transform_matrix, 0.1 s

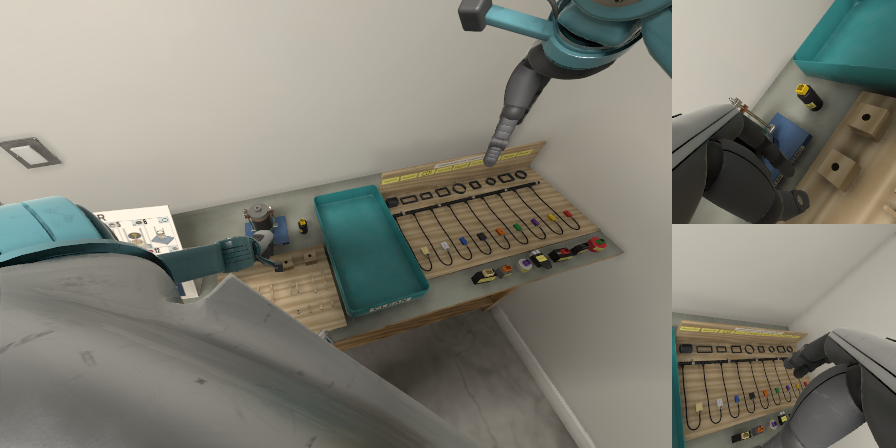R 458 22 577, 0 0 -100, 100 0 0, 96, tips 15 -12 123, 21 106 124, 4 106 125. L 290 412 120, 0 0 -100, -85 -52 0, 8, tips 15 -30 124, 16 -63 126, 7 -44 74. Base. Camera 76 41 782, 51 33 -79, 55 -84 0
right matrix: 0.000 1.000 -0.001 0.458 1.000 0.000 0.000 0.022 0.000 -0.001 -1.000 0.577; gripper: 0.096; thumb: 0.015 -0.012 0.123; index: 0.021 0.106 0.124; middle: 0.004 0.106 0.125
left matrix: 0.525 -0.851 0.004 0.290 -0.851 -0.525 0.000 0.412 0.002 -0.003 -1.000 0.120; gripper: 0.008; thumb: 0.015 -0.030 0.124; index: 0.016 -0.063 0.126; middle: 0.007 -0.044 0.074
base: 0.000 0.000 0.000

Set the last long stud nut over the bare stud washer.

right matrix: 0.000 1.000 0.000 0.458 1.000 0.000 0.000 0.022 0.000 0.000 -1.000 0.577
left matrix: 0.457 -0.889 0.002 0.270 -0.889 -0.457 0.000 0.364 0.000 -0.002 -1.000 0.099; thumb: 0.016 -0.030 0.125; index: 0.015 -0.063 0.126; middle: 0.006 -0.043 0.074
